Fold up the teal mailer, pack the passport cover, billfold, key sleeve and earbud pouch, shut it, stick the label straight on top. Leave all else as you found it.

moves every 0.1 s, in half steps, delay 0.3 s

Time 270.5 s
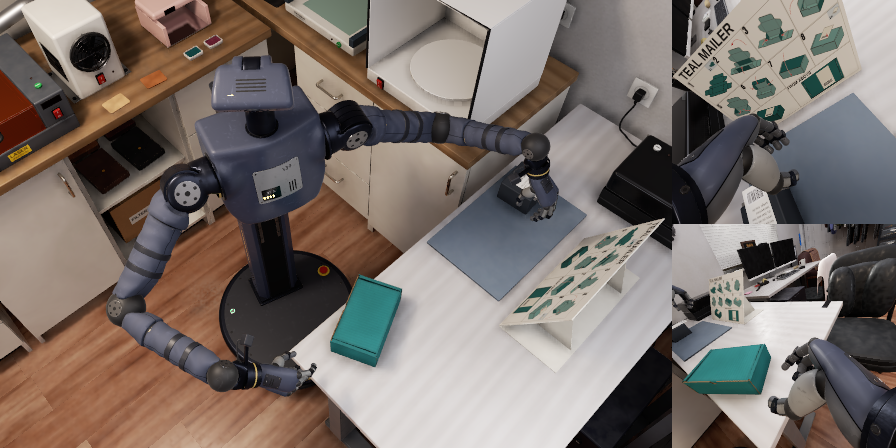C555 R478874402541563566585499448026t515517624i515573625m506543574r490540566l479539559e370847425 L635861511478596520430470565040t515480625i521426625m504425626r487425622l472423610e574836566

R577498497507484509500 L550534567
R577498495509486509500 L548536563
R577500495509486507500 L547536559
R571500497507486507500 L543534554
R544498500504490504500 L525520532
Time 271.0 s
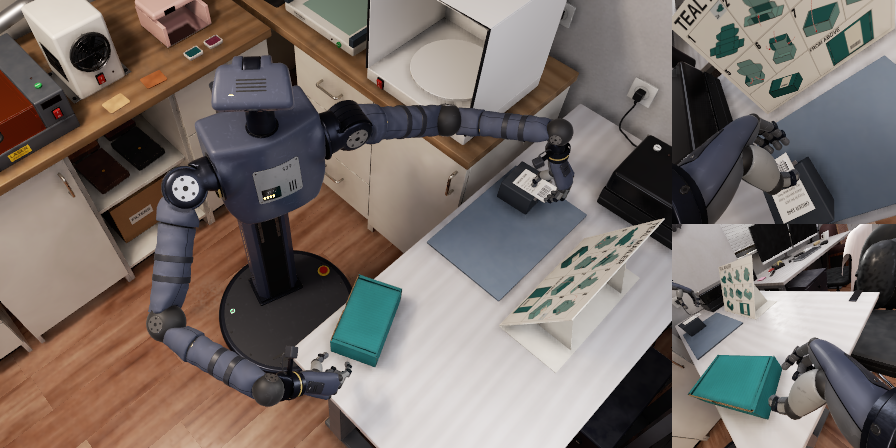C555 R499874402525559577592510462027t515517625i515576625m506543574r490540566l479539560e397846416 L650868531472593525432462563040t515480625i521426625m504425626r487425622l472423610e578829566

L507506511
hold
R494500499500502500500
hold
hold
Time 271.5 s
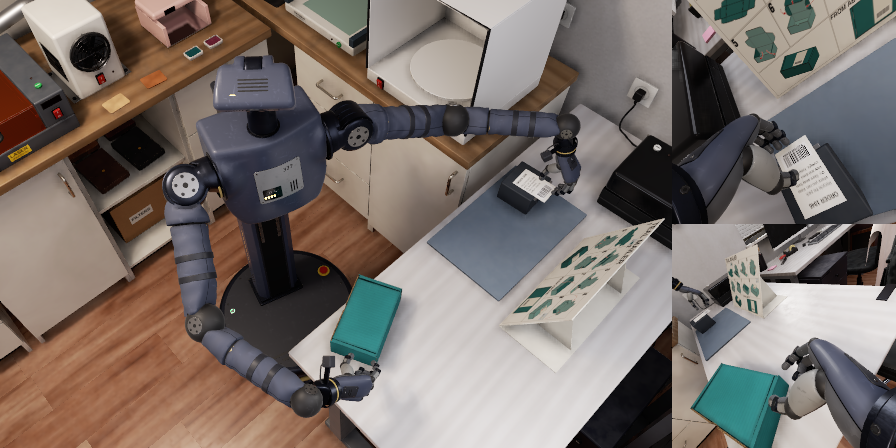C555 R514873402514555582595517472027t515517625i515576625m506543574r490540566l479539560e418842414 L659875542472593525432463563040t515480625i521426625m504425626r487425622l472423610e580825563

hold
hold
hold
R498498498
hold
